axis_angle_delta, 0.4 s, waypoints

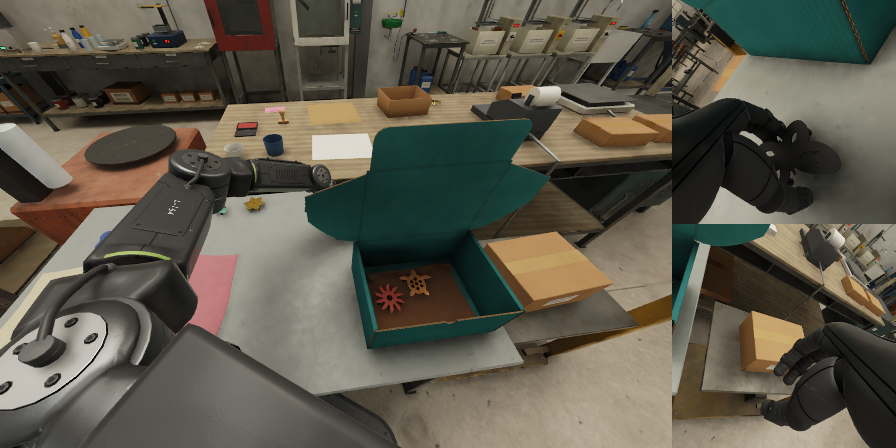R 383 -377 250, 0 0 -100, 100 0 0, 25, tips 13 21 104, 18 58 105, 3 57 105, -11 58 102, -23 60 91. L 567 204 23, 0 0 -100, -17 98 0, 45, tips 13 -10 105, 20 -70 105, 5 -65 105, -9 -36 47, -19 -35 43. Base. Head 25 48. Camera 125 33 578, 61 28 -74, 42 -91 0

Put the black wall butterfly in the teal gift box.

right position: 0.0 0.0 0.0; gripper: 2.5; thumb: 0.0 0.0 0.0; index: 0.0 0.0 0.0; middle: 0.0 0.0 0.0; ring: 0.0 -0.1 0.0; little: 0.0 -0.1 0.0
left position: -8.3 11.8 7.6; rotation: 0.01 -0.01 1.00 15.5; gripper: 3.0; thumb: 0.1 -0.9 -0.1; index: -0.1 0.6 0.0; middle: 0.0 0.1 -0.1; ring: 0.0 0.0 0.0; little: 0.0 0.0 0.0
base: 0.0 0.0 0.0
head: -0.1 0.0
